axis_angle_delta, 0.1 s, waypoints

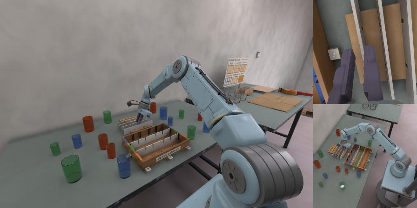R 690 -38 72, 0 46 -89, 100 1 0, 13. Base. Camera -4 315 476, 76 -54 -35, -58 -82 1

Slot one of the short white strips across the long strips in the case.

position: -0.3 0.0 -2.6
base: 0.0 0.0 0.0
